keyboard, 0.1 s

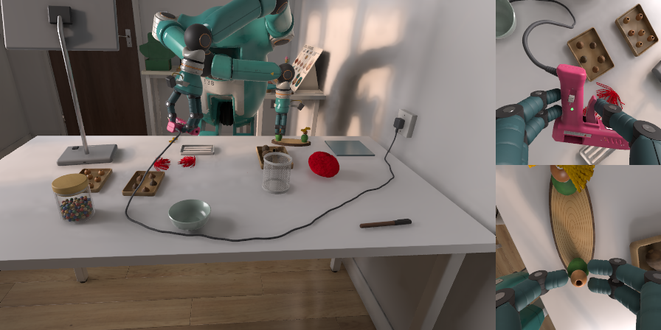R 143 409 1152, 0 100 -1, -13 -1 -99, 20, tips 0 -20 129, 12 18 130, -12 18 130. L -185 275 830, -24 96 -11, -82 -14 55, 37, tips 0 27 146, 12 -27 147, -12 -27 147. Base. Camera 452, 1 43 90, 100 -3 0

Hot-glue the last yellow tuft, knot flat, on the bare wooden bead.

R> r3 x1 thumb 0 1 0 L> x15
